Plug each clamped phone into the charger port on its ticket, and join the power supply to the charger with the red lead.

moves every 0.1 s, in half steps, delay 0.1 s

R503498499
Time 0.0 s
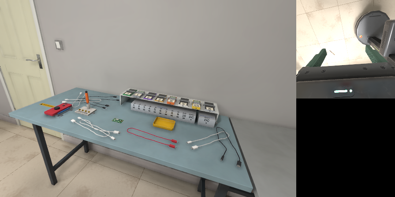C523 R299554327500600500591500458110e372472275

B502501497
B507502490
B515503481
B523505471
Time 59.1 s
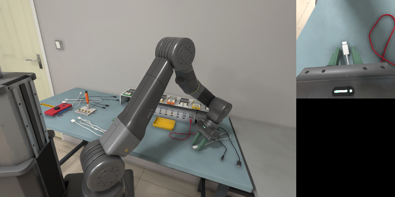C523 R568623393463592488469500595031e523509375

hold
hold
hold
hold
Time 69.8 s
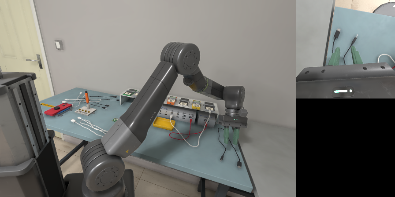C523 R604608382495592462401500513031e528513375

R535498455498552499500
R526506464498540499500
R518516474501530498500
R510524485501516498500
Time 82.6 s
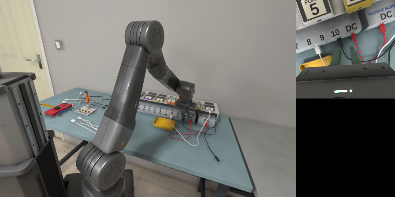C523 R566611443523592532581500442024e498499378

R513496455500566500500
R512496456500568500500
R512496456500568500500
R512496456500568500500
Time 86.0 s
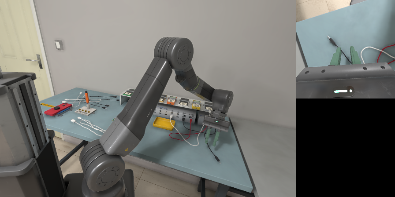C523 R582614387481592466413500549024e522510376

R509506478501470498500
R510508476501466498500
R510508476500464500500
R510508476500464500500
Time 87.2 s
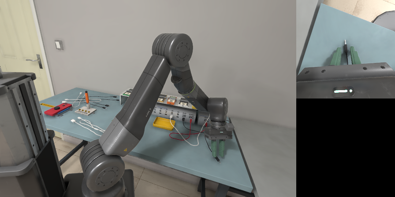C523 R588621376505592462401500488024e520507373

R496504498
hold
R498498499500500500476
hold
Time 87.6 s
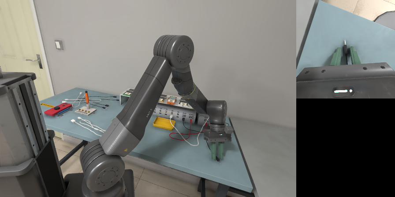C523 R588624376505592462401500488024e521508374

hold
hold
hold
R499498497
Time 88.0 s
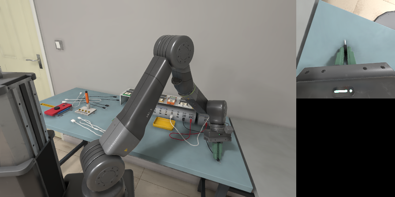C523 R588623376505592462401500487008e521508374

hold
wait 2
R498482499
R499464502
R496456507501490498500
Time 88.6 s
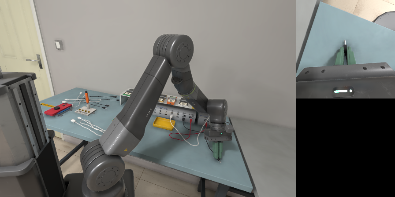C523 R588621376505592462401500488008e521508373

R494456515500478500500
R495458527498464499500
R494462537500452500500
R491462547500440500500
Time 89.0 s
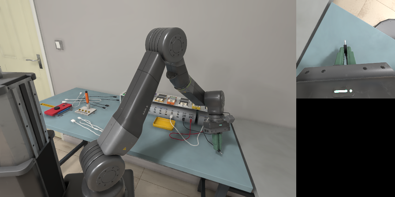C523 R587612380513592463405500468008e514503371

R491458552500434500500
R490458553500432500500
R490458553500430500500
R489462555502430501500
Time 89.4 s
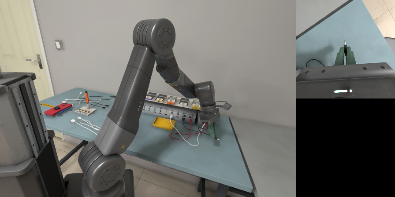C523 R585604392529592473432500427008e505498370

R491468556502430501500
R492474554500432500500
R490480553501432498500
R490484553501430498500
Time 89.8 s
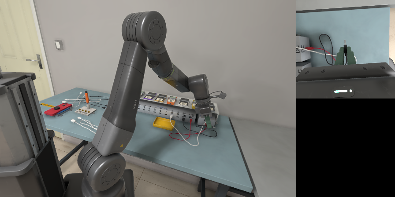C523 R584597404538592490477500403008e497495367

R490488553500430500500
R489494555500430500500
R489498555502430501500
R490498553500430500500
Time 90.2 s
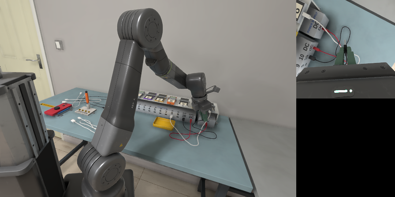C523 R581596416538592511528500404008e494494365

R490498553500430500500
R489500555500430500500
R490500553500430500500
R491500552500434500500
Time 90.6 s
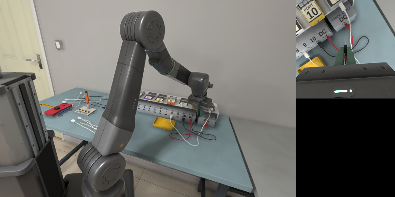C523 R579596428528592528572500430008e496495367

R492500550500440500500
R497506553500454500500
R505512555500470500500
R508514545500484500500
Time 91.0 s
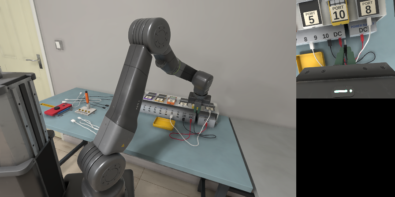C523 R579597440515592536593500463008e501498371

R507512529
R506506514
R503502506
hold
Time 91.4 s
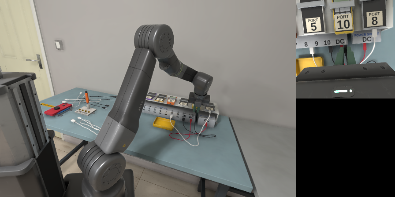C523 R580599446513592537594500467008e505501377

R498498499
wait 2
R502498505
R506496514
R507498517
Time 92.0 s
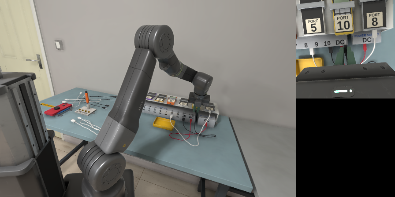C523 R581599447513592537594500467008e506502378

R504498514
R503498511502498501500
R503496511
R504498514
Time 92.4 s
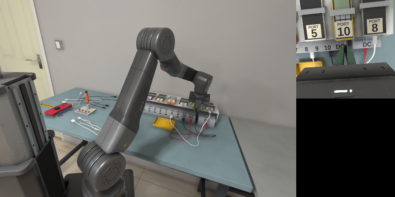C523 R582599450512592537595500468008e507503380

R505496516
R506498514
hold
R502498508504502497500
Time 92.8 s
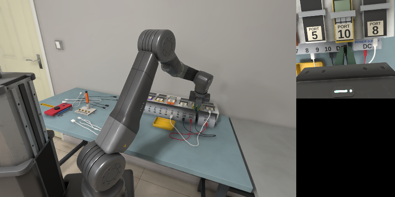C523 R582599452512593536595501468008e508505381

hold
hold
R506498514506500497500
R508498523509500496500
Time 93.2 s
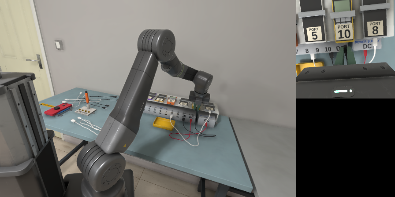C523 R582599452512593536594500467008e508504381

R510498528509500496500
R512498533510500494500
hold
hold
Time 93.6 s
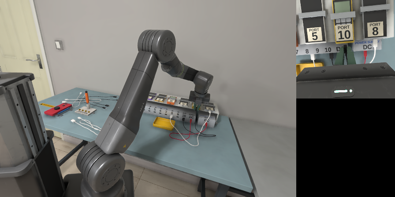C523 R583600452512592537595500468008e508505382

hold
hold
R505496512505502498500
R499496497501502498500
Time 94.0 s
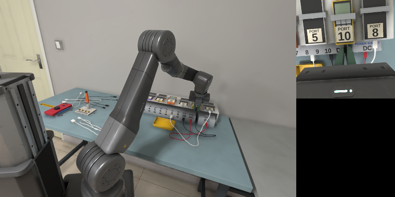C523 R583600453513592537595500468008e508505382

R498496495501500498500
hold
hold
R496496498500500500510
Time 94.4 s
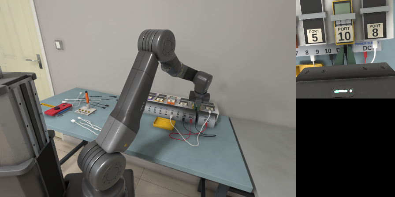C523 R583600453513592537595500467008e508504381

hold
hold
hold
hold
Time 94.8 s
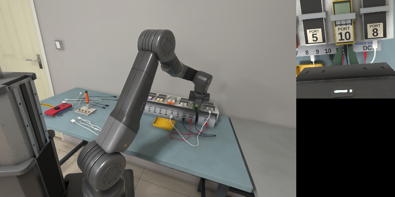C523 R583599453513592537594500467018e508504381

hold
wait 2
R498484492
R491468486
R477452488500504500500
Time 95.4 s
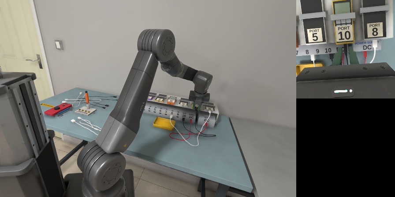C523 R583598452513592537594500467018e507504381

R462448496500510500513
R446454508500514500500
R432466518500518500500
R414478527500526500500
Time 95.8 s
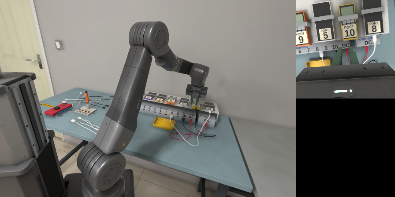C523 R575589452515592536592500461024e500499376

R396486531500530500500
R382492535500532500500
R379494536500534500500
R379496536502536501500
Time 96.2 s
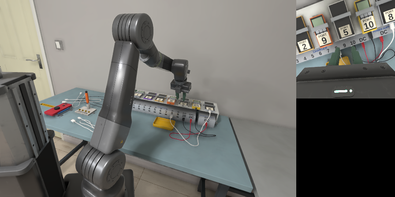C523 R554586459522592532582500443031e487495374

R379498536502536501500
R379500536502534501500
R379500536500534500500
R381498537500536500500
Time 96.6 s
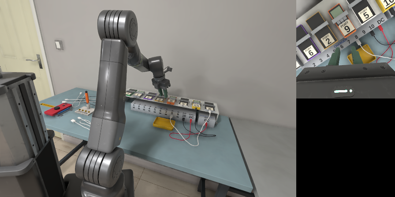C523 R528585467530592525565500424031e476494375

R380498538502536501500
R378500537501534503500
R379500536501534503500
R381500537502536501500
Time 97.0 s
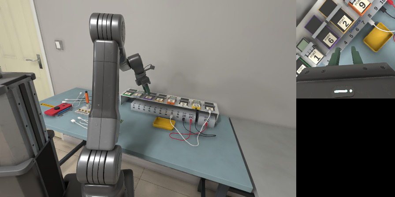C523 R502585475536592517543500410031e467496381

R381500537502536501500
R378502537499534502500
R379504536499534502500
R381512537502534501500
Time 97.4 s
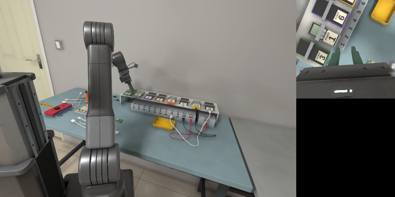C523 R476585483539592507518500402031e456502392

R381522537502534501500
R386534537500534500500
R391548535499532502500
R398560530501530503500
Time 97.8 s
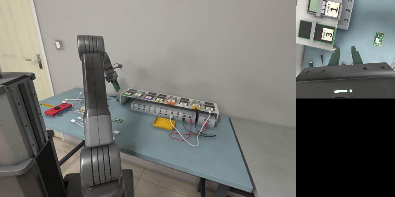C523 R450590492540592497492500400031e443514405

R409568527502526501500
R430570522500520500500
R451568515500512500500
R473554508502506501500
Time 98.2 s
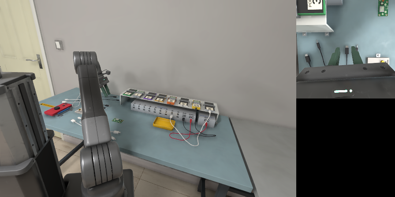C523 R430604498538592489473500404031e431531417

R487538502
R496520500
hold
hold
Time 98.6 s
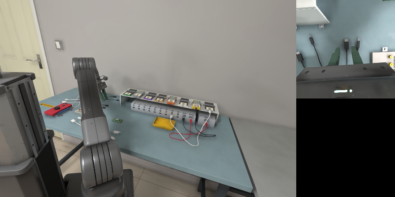C523 R426613499538592489471501404031e428536419

hold
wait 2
R507498499
hold
hold
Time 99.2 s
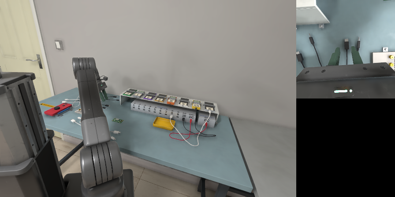C523 R426613499538592489471501404031e428536419

hold
R505508496499502502500
R508520493499504502500
R512532490500504500500
R512538490500504500500
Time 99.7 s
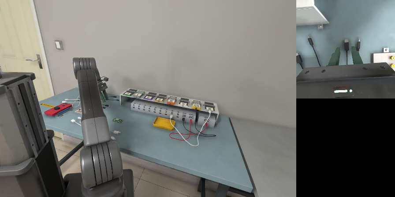C523 R427615499537592488469500405031e429536420

R508536493
R505528496
R502514496
hold
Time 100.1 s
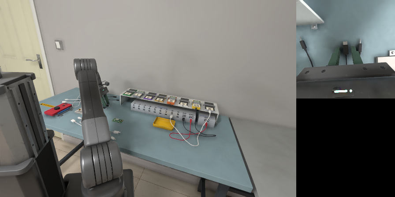C523 R428623497537592487468500405031e429537421

hold
R503498499500500500469
hold
hold
hold
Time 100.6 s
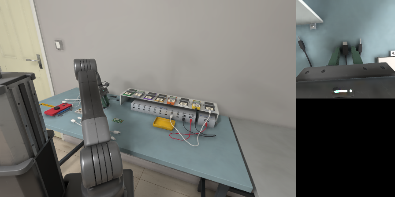C523 R428624497537592487468500405022e429538421

hold
hold
hold
hold
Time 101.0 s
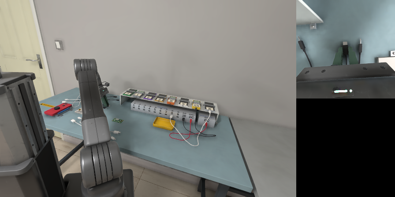C523 R428624497537592487468500405015e429538421

R504482500
R509466500
R518448496500498500500
R532438492500492500500
R551432480500484500500
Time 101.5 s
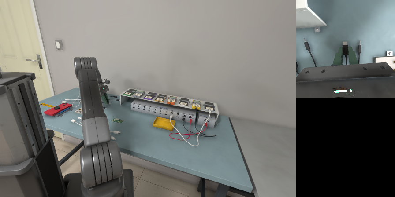C523 R430617497537592487468500405015e430535419

R569432468500476500500
R581430459500470500500
R590428455500468500500
R595434453500466500500
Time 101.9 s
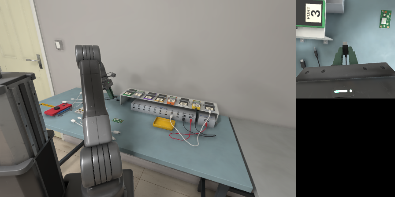C523 R443603492538592494484500401015e439519410

R599444450500464500500
R602458448498462499500
R606468445498462499500
R608478446500460500500
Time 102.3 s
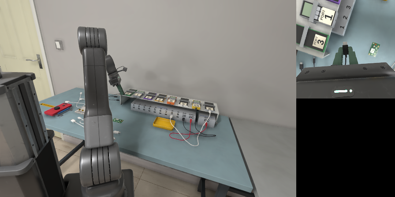C523 R464591481538592504511500401015e451504393

R609486444500460500500
R610494445501460498500
R609498447501460498500
R606498445500460500500
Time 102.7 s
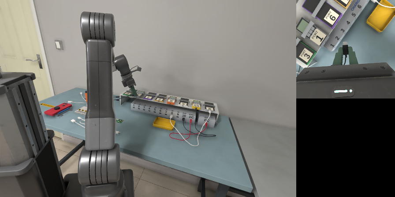C523 R487588470536592516540500408015e462495378

R602498448500462500500
R590498455500466500500
R577500461499472497500
R558500472499478497500
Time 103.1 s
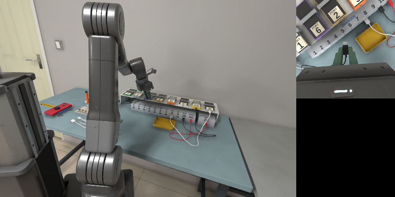C523 R509588459529592525564501423015e470491366

R543498479500484500500
R526498484500490500500
R519500490500494500500
R524506488500492500500
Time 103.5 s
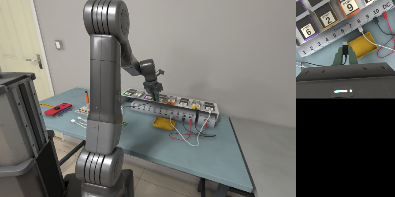C523 R519588455527592529573500432015e473490363

R538516484500486500500
R553530476500480500500
R567544472500476500500
R579556467500472500500
